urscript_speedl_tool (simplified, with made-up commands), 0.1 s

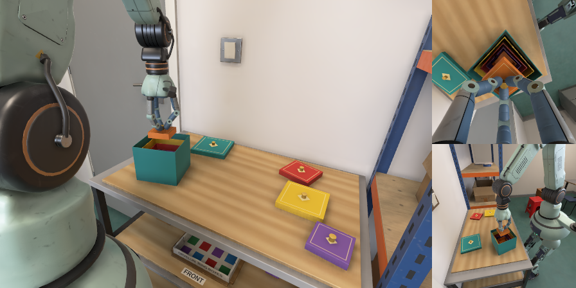R -154 244 641, 1 100 -1, -100 1 -7, 8, tips 0 -12 146, 10 5 146, -11 6 146. Base. Camera 417, 1 43 90, 100 -3 0

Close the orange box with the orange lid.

speedl(in_tool([-0.013, 0.004, 0.110, 0.11, 0.17, 0.00]), a=5)
rq_move(255)
set_thumb([0.000, 0.000, 0.000])
set_index([0.000, 0.000, 0.000])
set_middle([0.000, 0.000, 0.000])
set_base([0.000, 0.000, 0.00])
